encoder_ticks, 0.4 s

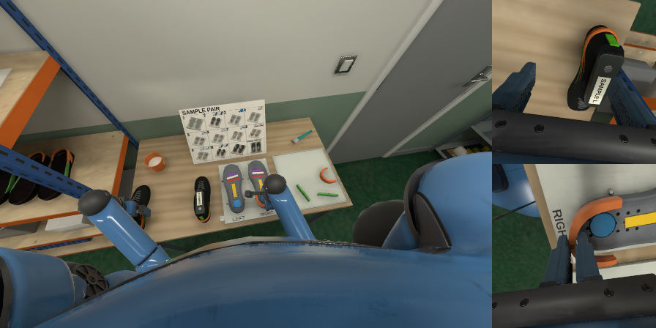R joints -17 -18 125 0 -107 107, 306 -147 85, 0 0 -100, 100 0 0, 12. L joints 35 -6 125 0 -113 -35, 343 401 142, 9 6 -99, -1 100 6, 94. Torso joints 793. Base. Head -10 60. Camera 96 -12 852, 49 -9 -87, -18 -98 0
1859,1840,3475,2051,831,3262,12,2449,1984,3467,2047,765,1648,94,793,0,0,2048,1932,2732

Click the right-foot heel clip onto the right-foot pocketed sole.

1856,1835,3461,2043,851,3251,0,2449,1984,3466,2047,765,1649,94,793,0,0,2048,1931,2731
